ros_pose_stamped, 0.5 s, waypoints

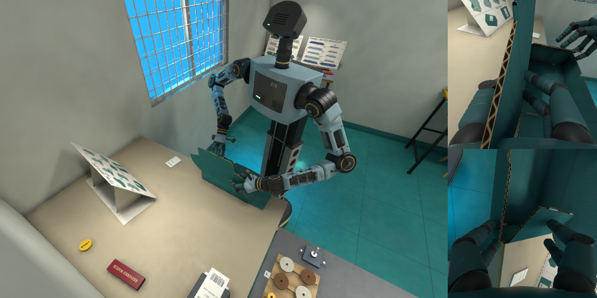R 332 -123 884, 53 37 -76, 62 45 65, 78, tips 19 -48 131, 19 46 131, -19 46 131, -19 -46 131. L 392 108 918, 38 -80 -47, -88 -47 10, 0, tips 19 7 130, 19 -5 130, -19 -7 131, -19 6 130. Base. Camera 811 592 1711, -44 -60 -67, -80 60 0
right_pose: {position: {x: 0.3324, y: -0.1228, z: 0.8842}, orientation: {x: 0.427, y: 0.836, z: 0.306, w: 0.161}}
right_gripper: {position: 0.0780}
right_thumb: {thumb_x: 0.0188, thumb_y: -0.0479, thumb_z: 0.1310}
right_index: {index_x: 0.0186, index_y: 0.0463, index_z: 0.1309}
right_middle: {middle_x: -0.0186, middle_y: 0.0455, middle_z: 0.1311}
right_ring: {ring_x: -0.0186, ring_y: -0.0456, ring_z: 0.1315}
left_pose: {position: {x: 0.3924, y: 0.1078, z: 0.9182}, orientation: {x: 0.748, y: -0.416, z: 0.420, w: 0.301}}
left_gripper: {position: 0.0000}
left_thumb: {thumb_x: 0.0188, thumb_y: 0.0073, thumb_z: 0.1296}
left_index: {index_x: 0.0186, index_y: -0.0051, index_z: 0.1300}
left_middle: {middle_x: -0.0186, middle_y: -0.0066, middle_z: 0.1305}
left_ring: {ring_x: -0.0186, ring_y: 0.0061, ring_z: 0.1298}
base: {forward: 0.0000, left: 0.0000, turn_left: 0.000}

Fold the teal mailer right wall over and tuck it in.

right_pose: {position: {x: 0.3376, y: -0.1181, z: 0.8664}, orientation: {x: 0.249, y: 0.943, z: 0.212, w: 0.060}}
right_gripper: {position: 0.0649}
right_thumb: {thumb_x: 0.0188, thumb_y: -0.0429, thumb_z: 0.1308}
right_index: {index_x: 0.0186, index_y: 0.0386, index_z: 0.1309}
right_middle: {middle_x: -0.0186, middle_y: 0.0382, middle_z: 0.1312}
right_ring: {ring_x: -0.0186, ring_y: -0.0399, ring_z: 0.1315}
left_pose: {position: {x: 0.3916, y: 0.1079, z: 0.9138}, orientation: {x: 0.753, y: -0.416, z: 0.412, w: 0.300}}
left_thumb: {thumb_x: 0.0178, thumb_y: -0.0127, thumb_z: 0.1196}
left_index: {index_x: 0.0186, index_y: 0.0269, index_z: 0.1069}
left_middle: {middle_x: -0.0186, middle_y: 0.0284, middle_z: 0.1025}
left_ring: {ring_x: -0.0186, ring_y: -0.0243, ring_z: 0.1078}
